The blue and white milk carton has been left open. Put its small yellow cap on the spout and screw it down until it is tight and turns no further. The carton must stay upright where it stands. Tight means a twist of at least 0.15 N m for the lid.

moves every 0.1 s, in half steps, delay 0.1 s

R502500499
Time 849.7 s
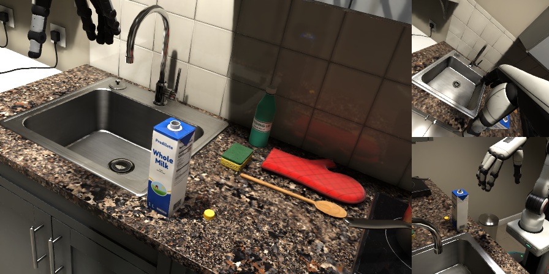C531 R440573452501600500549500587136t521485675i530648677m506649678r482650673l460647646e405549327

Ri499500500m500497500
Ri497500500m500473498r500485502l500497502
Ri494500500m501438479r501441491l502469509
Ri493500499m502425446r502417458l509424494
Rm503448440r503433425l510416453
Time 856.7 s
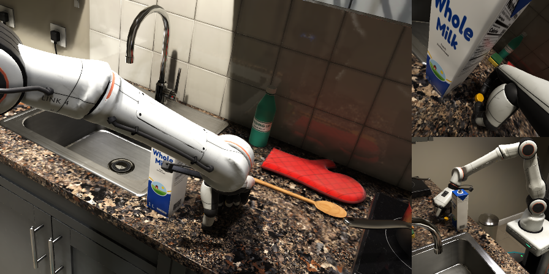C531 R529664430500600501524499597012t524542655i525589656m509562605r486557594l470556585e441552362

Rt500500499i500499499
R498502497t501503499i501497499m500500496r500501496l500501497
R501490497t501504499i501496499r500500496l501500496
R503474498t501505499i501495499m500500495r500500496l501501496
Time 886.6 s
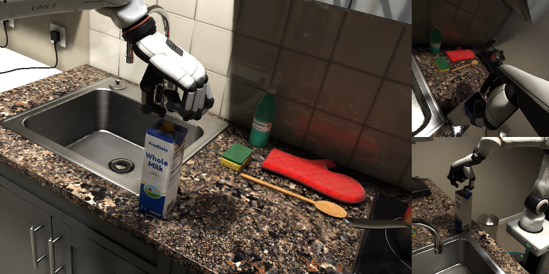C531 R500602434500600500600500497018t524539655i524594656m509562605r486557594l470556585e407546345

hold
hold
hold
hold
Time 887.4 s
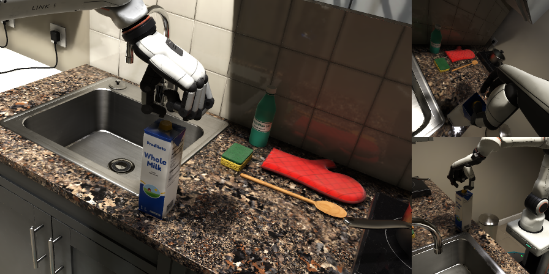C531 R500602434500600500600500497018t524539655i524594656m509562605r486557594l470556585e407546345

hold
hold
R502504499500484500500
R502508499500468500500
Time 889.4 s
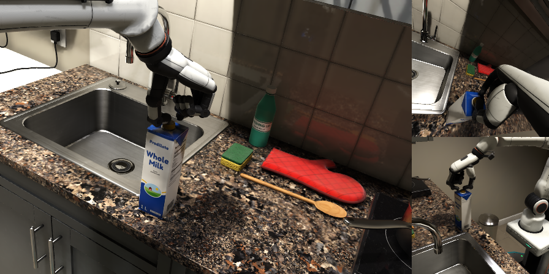C531 R500605435500600500579500561000t525554650i527580652m509562601r486557590l470556581e401547340

R500514500500508500500t501512496i501489496m500500496r500500496l501501496
R499518498500508500500t501507499i501494500m500500496r500500496
R502526499500510500500t499490506i498509507m500500503r500500503l500499502
R502534499498510501500t498488507
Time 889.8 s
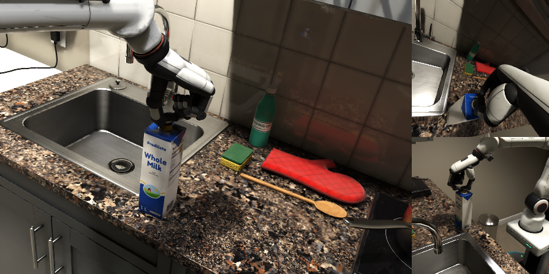C531 R500606435501600501583499556000t526559649i528575651m509562597r486557586l470557578e400547340

R500540500497510502500t498487508r500499504l500499503
R499542498497512502500t498486510m500500503r499500503l500500503
R499542498497526502500t499484511m500500503r499500503
R498542497497542502500t499483512m499500503l501500503
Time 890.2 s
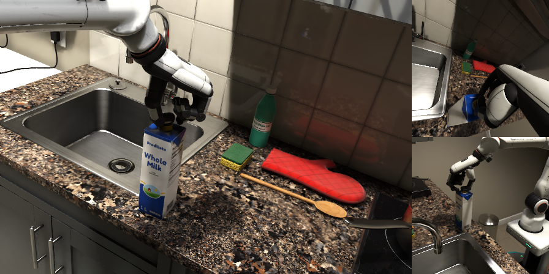C531 R500606435501600501589499546000t524557647i525585657m509562603r486557593l469556583e401547340

R498542497498550501500t499481514m499500503l501500502
R498542497498552501500t500479515m500500502
R497542499497550502500t500477516m500500501
R496542501497548502500t500476516
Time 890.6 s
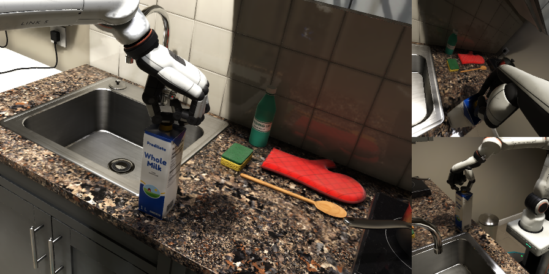C531 R501606434501600502599499510000t523556649i525585657m509562605r486557594l470555585e405547342

R496544501497530502500
Rt502477514
Rt502477514
Rt503476514
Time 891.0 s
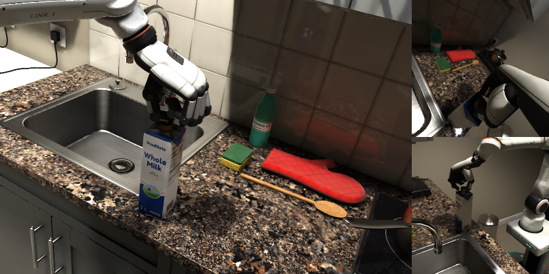C531 R501605434501600502600500497000t523555650i525585657m509562605r486557594l470555585e407546344

R494544502496500501500
R494534502496490501500t503476514
R495520503496478501500t502476514
R497512502497470499500
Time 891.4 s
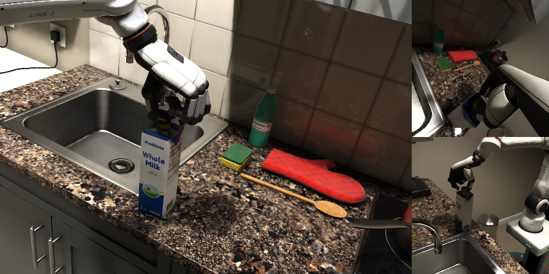C531 R500604434500600502600500503002t526550653i525585657m509562605r486557594l470555585e407546344

R497506499497468499500t500480511
R496510498499478498500t499483508
R497516499499492498500t498488506
Rt498492504
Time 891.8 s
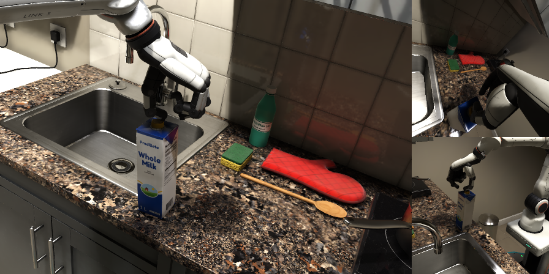C531 R500602435500600500598500521012t526540660i525585657m509562605r486557594l470555585e404547342

Rt498495503
Rt498496502
Rt499497502
Rt499498502
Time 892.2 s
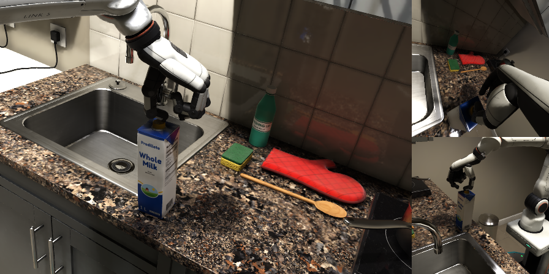C531 R500603435500600500598500521009t524543658i525585657m509562605r486557594l470555585e404547342

R499512498t500492501i499505499
R499502498t500484502i499510499
R496492498t500483502i499509500
R497492499t500488501
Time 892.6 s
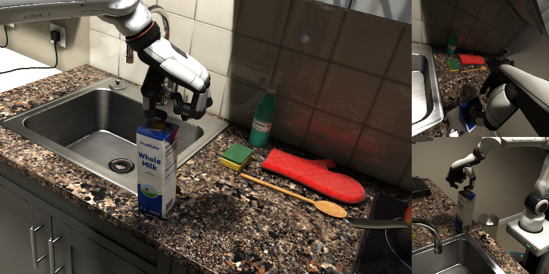C531 R500603434500600500598500521019t524536658i525592656m509562606r486557594l470555585e404547341

R499496498t500496498
Rt500505497
Rt500509497
R500498500t500508498
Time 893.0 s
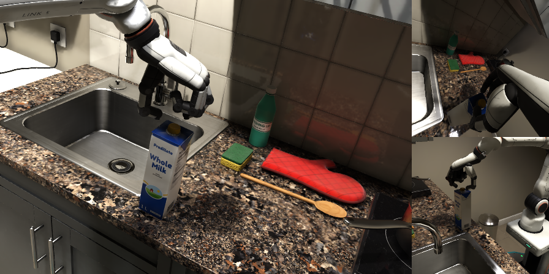C531 R500602434500600500598500521025t524532656i524595657m509562606r486557594l470555585e404547341

Rt500505499
hold
hold
hold
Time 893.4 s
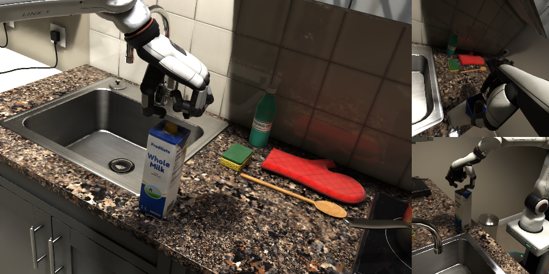C531 R500602435500600500598500521018t524539655i524595657m509562606r486557594l470555585e404547341

hold
hold
hold
hold
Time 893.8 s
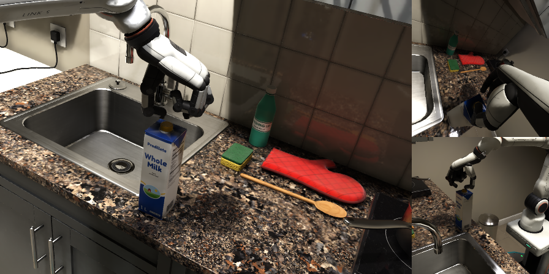C531 R500602435500600500598500521018t524539655i524595657m509562606r486557594l470555585e404547341

hold
hold
hold
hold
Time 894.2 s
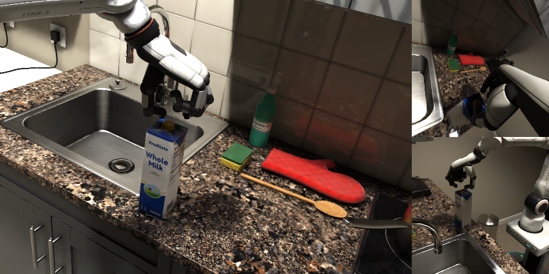C531 R500602435500600500598500521018t524539655i524595657m509562606r486557594l470555585e404547341

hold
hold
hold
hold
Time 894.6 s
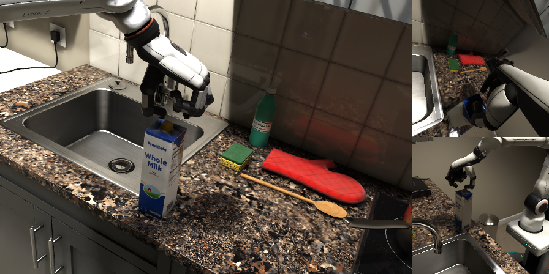C531 R500602435500600500598500521018t524539655i524595657m509562606r486557594l470555585e404547341

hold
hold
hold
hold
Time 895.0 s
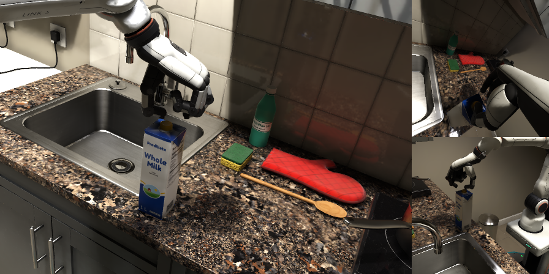C531 R500602435500600500598500521018t524539655i524595657m509562606r486557594l470555585e404547341

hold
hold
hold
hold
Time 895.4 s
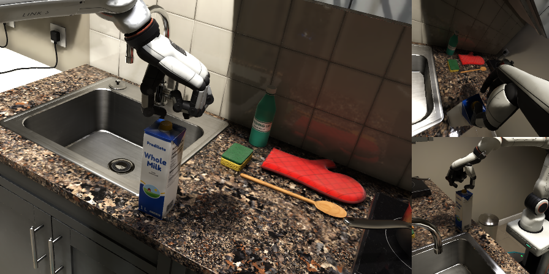C531 R500602435500600500598500521018t524539655i524595657m509562606r486557594l470555585e404547341

R502504499500484500500
R502510499500466500500
R500514500501452502500
R500514500503442501500
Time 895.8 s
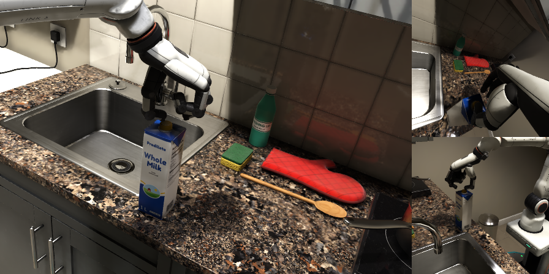C531 R500604435500600499591501542018t524539655i524595657m509562606r486557594l470556585e402547340

R502508499502440499500
R502502499502444499500
R503502501503456501500
R503502501503468501500
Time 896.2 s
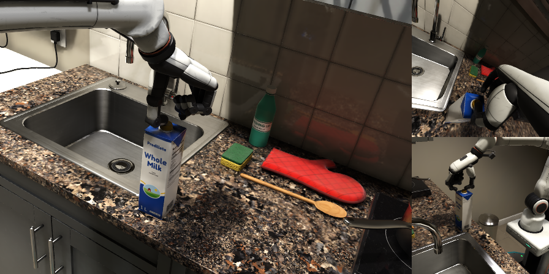C531 R500604435500600499569501572018t524540654i524595657m509562606r486557594l470556585e401547341

R502502499503482501500
hold
hold
hold
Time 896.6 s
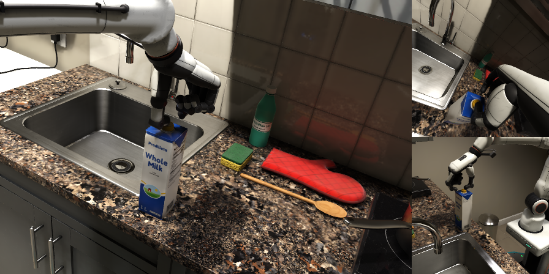C531 R500604435500600500561500579017t524540654i524595657m509562606r486557594l470556585e402547343

R502506499t500502501i500495500
R502508499t500508500i501490500
Rt500509501
R500510500t500507501i501496500
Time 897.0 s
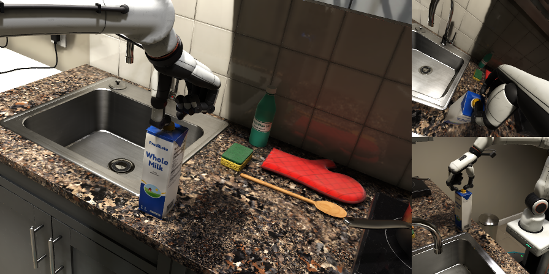C531 R500604435500600500561500579009t525545654i525588657m509562605r486557594l470556585e402547343

R500510500500504500500t499496501i500499499
R502514499500508500500t500501498i501493496m500500497r500501497l500500497
R502522499500510500500t500509496i502485493m500499495r500500496l501500496
R502528499500510500500t501515495i503483492r500500496l501501496
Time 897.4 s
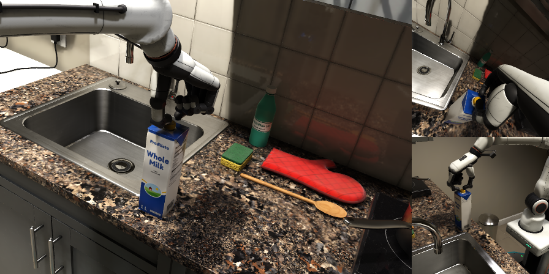C531 R500605435500600500565500576000t525551650i526580653m509561602r486557591l470556582e401547342

R500534500500510500500t501509498i502489495m500500495r500500496l501501496
R500534500500508500500t500502503i500496500m500500495r500501496l501501496
R502538499498508501500t500497505i500500502m500500496r500501496
R502542499498512501500t500496506i500501503m500500496r500501496l500501497
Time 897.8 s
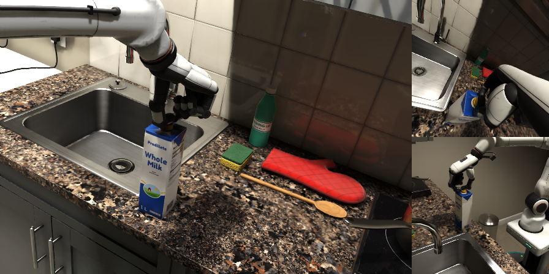C531 R500606435501600501570499572000t525557646i527574652m509561596r486557586l470557577e401547341

R502542499497526502500t500495506i499505503m500500496r500501496l500501497
R499542498498542504500t499491510i498508504m500500507r500499507l500499506
R500540500499550503500t499490512l500500506
R500540500498550501500t500488513l500499506
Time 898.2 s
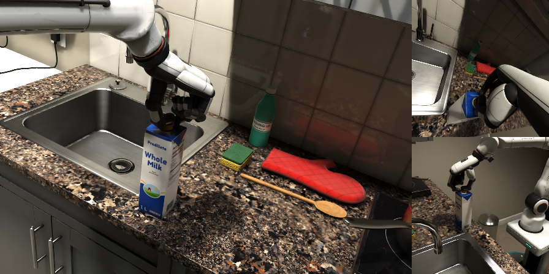C531 R500607434500600501584499555000t524558645i526581656m509560598r486557588l470557579e400547340

R500540500497550502500t501485515i500501500m500500503r500500503l501499504
R501540502497548502500t501483516m500500503r500501502
R499542503497530502500t502481516m500501503
Rt503480516
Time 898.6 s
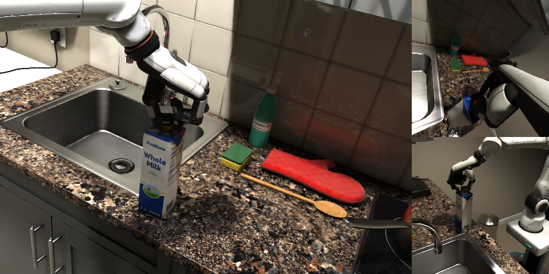C531 R500606434501600502597499522000t523557649i526584657m509561604r486557593l470556584e403547340

Rt503479514m500501502
Rt504479514
R497546502496500501500t505478514
R497534502496490501500t505477515
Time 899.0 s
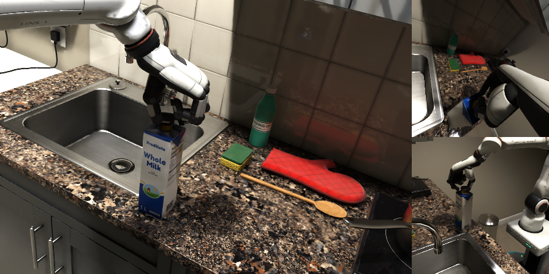C531 R501605434501600502597499522000t524556650i526584657m509562606r486557594l470556585e404547341

R496520505497480502500t505477515
R495512503498472501500t503478513
R497508502497468499500t501480510
R497510499499478498500
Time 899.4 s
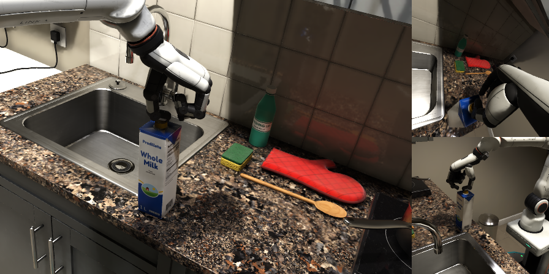C531 R500603435500600500592500538004t528547658i526584657m509562606r486557594l470556585e403547340

R499516498t499487506
Rt498491504
Rt498493503
R499518498t498491502i500503500
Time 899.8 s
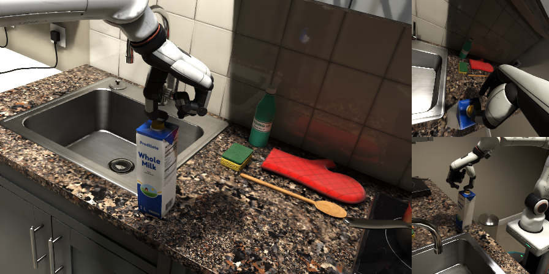C531 R500602435500600500590500544009t526542659i526584657m509562606r486557594l470556585e402547340

R499508498500500500500t498485503i499509500
R497498499t498484501i498509500
R497496499t499487500i499506500
Rt499494498
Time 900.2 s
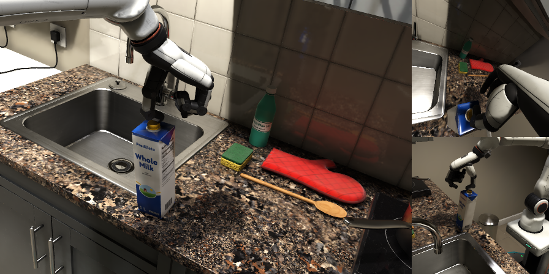C531 R500602435500600500590500544026t524530660i524593657m509562606r486557594l470556585e402547340

Rt499500497
Rt500507497
Rt501511497
Rt501510498
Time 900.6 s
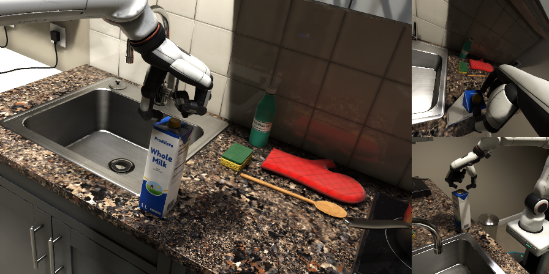C531 R500602435500600500590500544023t524533656i524594657m509562606r486557594l470556585e402547340

hold
hold
hold
hold
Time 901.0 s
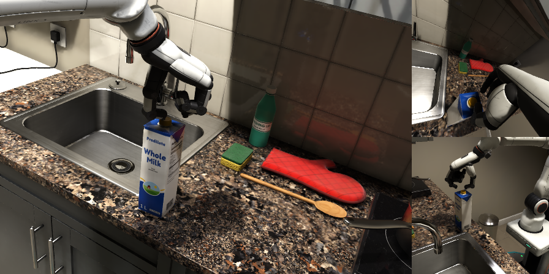C531 R500602435500600500590500544018t524539655i524594657m509562606r486557594l470556585e402547340

hold
hold
hold
hold
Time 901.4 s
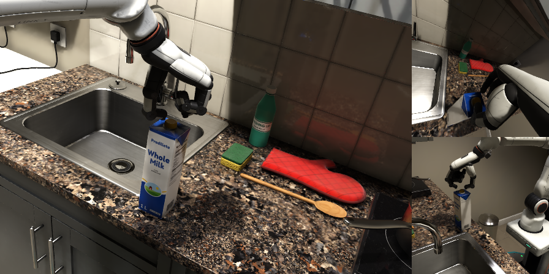C531 R500602435500600500590500544018t524539655i524594657m509562606r486557594l470556585e402547340

hold
hold
hold
hold
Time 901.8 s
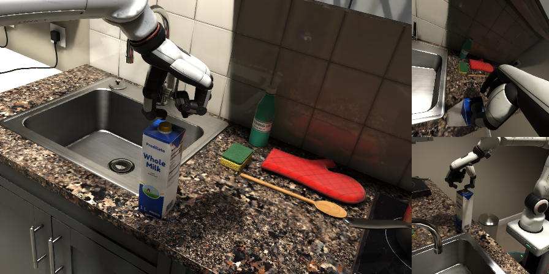C531 R500602435500600500590500544018t524539655i524594657m509562606r486557594l470556585e402547340

hold
hold
hold
hold
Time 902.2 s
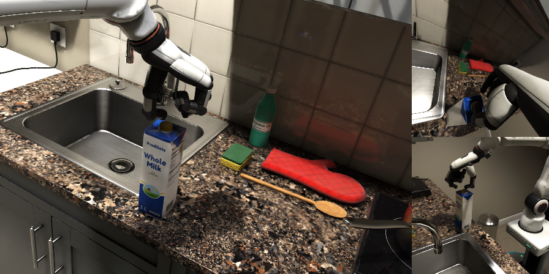C531 R500602435500600500590500544018t524539655i524594657m509562606r486557594l470556585e402547340

hold
R501498497
hold
hold
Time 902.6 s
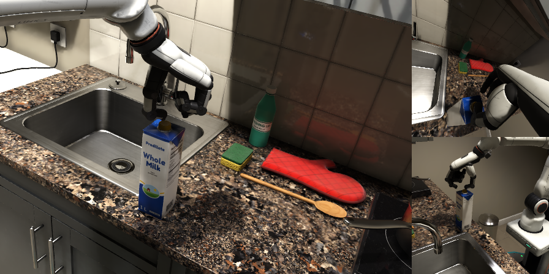C531 R500602435500600500590500544018t524539655i524594657m509562606r486557594l470556585e402547340

hold
R500500500
hold
hold
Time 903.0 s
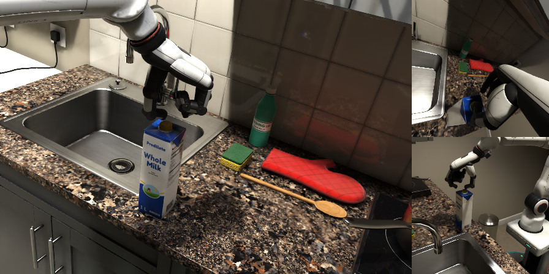C531 R500602435500600500590500544018t524539655i524594657m509562606r486557594l470556585e402547340

hold
hold
hold
R499504498500486500500
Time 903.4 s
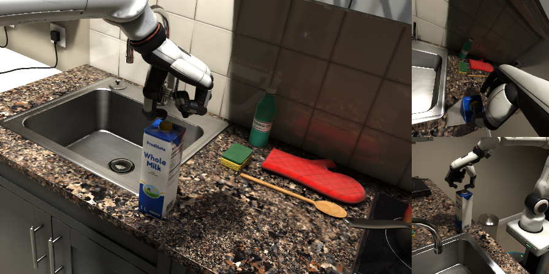C531 R500602435500600500590500544018t524539655i524594657m509562606r486557594l470556585e402547340

R500508500500472500500
R500512500500458500500
R501512502500448500500
R503508501502444499500
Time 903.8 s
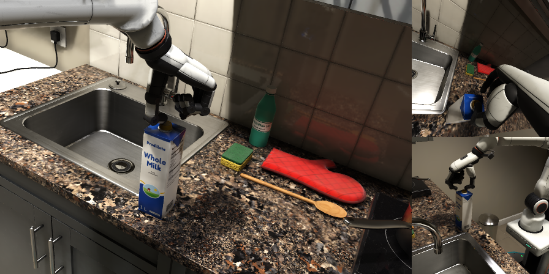C531 R500604435500600499576500565018t524539655i524594657m509562606r486557594l470556585e401547340

R503502501503444501500
R503502501503450501500
R503502501501462502500
R500502500501478502500
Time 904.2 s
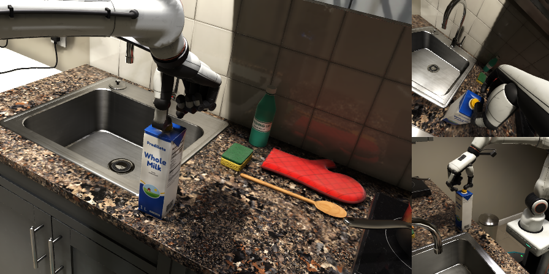C531 R500604435501600500543500590017t525540654i524594657m509562606r486557594l470556585e405546345

hold
hold
R501496497t498496501i499503500
R499490498500500500500t498494501i499505500
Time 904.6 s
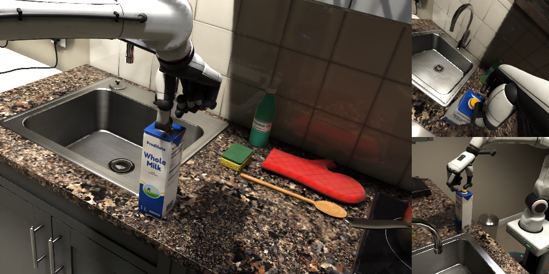C531 R500604435500600500540500591017t525540654i524594657m509562606r486557594l470556585e405546346

R498488497
R494488494t500498500
R492492491
R488498489
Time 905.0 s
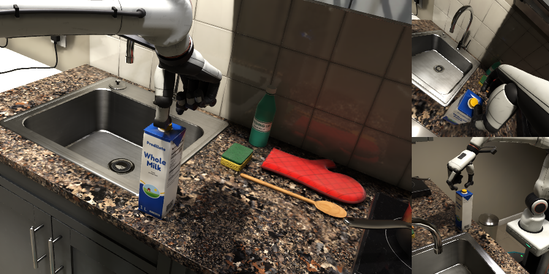C531 R500602434500600500540500592025t523534655i523599657m509562606r486557594l470556585e405546345

R488502489
R492504491
R497506495
R499508498
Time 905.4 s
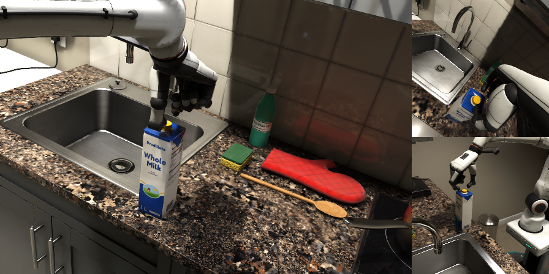C531 R498603433500600500540500591025t523534655i523599657m509562606r486557594l470556585e402547344

R499508498
R499506498
R500504500
R500502500
